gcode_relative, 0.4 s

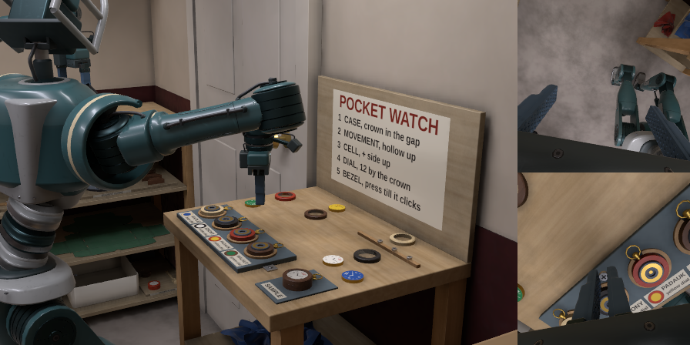R 417 -232 84, 0 -1 -100, -74 -67 0, 10. L 264 322 289, 0 0 -100, 0 -100 0, 110. Base. Camera -551 -1231 564, 67 69 -29, 72 -70 -1

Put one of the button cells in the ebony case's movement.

T1 G91 G1 X-33.6 Y46.1 Z-8.5 A0.0 B0.0 C0.0 S0.0
